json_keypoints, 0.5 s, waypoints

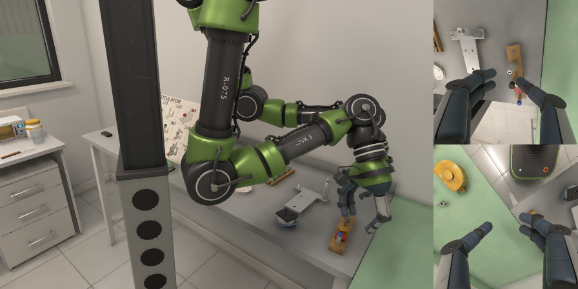R 351 -290 222, 0 0 -100, -8 100 0, 45, tips 0 -31 145, 12 30 147, -12 30 147. L 511 -95 150, -11 24 -97, 40 -88 -26, 32, tips 0 25 146, 12 -24 147, -12 -24 147. Base. Camera -89 -716 639, 22 88 -41, 97 -24 0
{"right": {"points": [350.8, -290.3, 342.0, 353.5, -322.7, 222.1, 348.0, -258.3, 222.0], "thumb": [0.0, -31.4, 145.4], "index": [11.5, 30.5, 146.7], "middle": [-11.5, 30.1, 146.7]}, "left": {"points": [523.8, -123.5, 265.5, 521.3, -117.8, 142.9, 500.4, -72.2, 156.4], "thumb": [0.0, 25.2, 145.6], "index": [11.5, -23.9, 146.8], "middle": [-11.5, -23.9, 146.8]}, "base": [0.0, 0.0, 0.000]}

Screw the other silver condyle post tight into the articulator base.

{"right": {"points": [350.8, -290.7, 342.2, 353.4, -322.7, 222.2, 348.1, -258.7, 222.2], "thumb": [0.0, -31.0, 145.3], "index": [11.5, 30.6, 146.6], "middle": [-11.5, 30.2, 146.6]}, "left": {"points": [524.4, -124.0, 175.2, 522.4, -118.5, 52.5, 500.8, -72.6, 66.1], "thumb": [0.0, 24.8, 146.1], "index": [11.5, -24.2, 146.9], "middle": [-11.5, -24.2, 146.9]}}
